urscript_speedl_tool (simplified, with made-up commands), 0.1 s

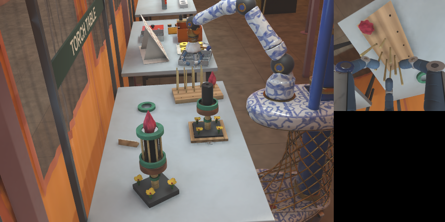R 109 795 1945, 0 100 1, -79 0 -61, 47, tips 0 -32 133, 28 15 132, -28 15 132. Base. Camera 985, -3 49 87, 100 6 0

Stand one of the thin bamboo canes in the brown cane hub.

speedl(in_tool([0.008, 0.009, 0.053, 0.00, 0.00, 0.00]), a=5)
rq_move(180)
set_thumb([0.000, 0.039, -0.011])
set_index([-0.043, -0.021, -0.001])
set_middle([0.043, -0.021, -0.001])
set_base([0.000, 0.000, 0.00])
